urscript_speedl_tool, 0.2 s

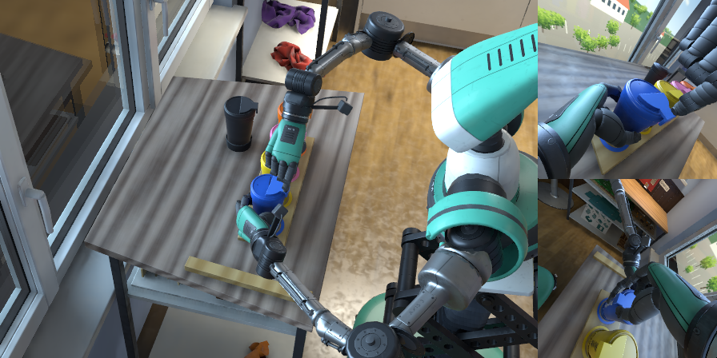R 106 1144 1092, 0 100 0, -31 0 -95, 27, tips 15 18 124, 15 76 125, 6 44 74, -10 41 66, -22 39 60. L 60 1250 1098, 43 42 80, 88 0 -47, 61, tips 15 -10 125, 24 -86 125, 6 -85 125, -10 -40 59, -21 -40 53. Base. Camera 1333, 4 72 69, 100 -5 0

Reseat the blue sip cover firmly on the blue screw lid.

speedl(in_tool([-0.002, 0.000, 0.027, 0.00, 0.00, 0.00]), a=5) # right
rq_move(181) # right
set_thumb([0.000, 0.000, 0.000]) # right
set_index([0.000, 0.000, 0.000]) # right
set_middle([0.000, 0.000, 0.000]) # right
set_ring([0.000, 0.000, 0.000]) # right
set_little([0.000, 0.000, 0.000]) # right
speedl(in_tool([0.000, 0.000, 0.000, 0.00, 0.00, 0.00]), a=5) # left
rq_move(132) # left
set_thumb([0.000, 0.000, 0.000]) # left
set_index([0.000, 0.000, 0.000]) # left
set_middle([0.000, 0.000, 0.000]) # left
set_ring([0.000, 0.000, 0.000]) # left
set_little([0.000, 0.000, 0.000]) # left
set_base([0.000, 0.000, 0.00])
